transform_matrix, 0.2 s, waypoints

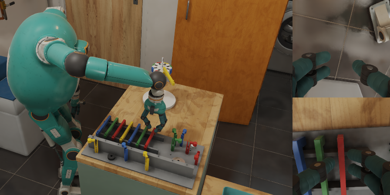R 434 -559 973, 0 1 -100, 85 -52 -1, 16, tips 0 -17 146, 12 16 147, -12 16 147. L 66 331 372, -7 -6 -100, -36 -93 9, 30, tips 0 24 146, 12 -23 147, -12 -23 147. Base. Camera 174 -1514 1829, 18 79 -58, 98 -19 5
right matrix: 0.522 0.853 0.000 0.434 0.853 -0.522 0.010 -0.559 0.009 -0.005 -1.000 0.973; gripper: 0.016; thumb: 0.000 -0.017 0.146; index: 0.012 0.016 0.147; middle: -0.012 0.016 0.147
left matrix: 0.930 -0.361 -0.074 0.066 -0.365 -0.929 -0.062 0.331 -0.046 0.085 -0.995 0.372; gripper: 0.030; thumb: 0.000 0.024 0.146; index: 0.012 -0.023 0.147; middle: -0.012 -0.023 0.147
base: 0.000 0.000 0.000

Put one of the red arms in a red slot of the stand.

right matrix: 0.521 0.853 0.002 0.435 0.853 -0.521 0.010 -0.559 0.009 -0.003 -1.000 0.954; gripper: 0.015; thumb: 0.000 -0.015 0.146; index: 0.012 0.014 0.147; middle: -0.012 0.013 0.147
left matrix: 0.930 -0.361 -0.073 0.067 -0.365 -0.929 -0.062 0.331 -0.046 0.085 -0.995 0.372
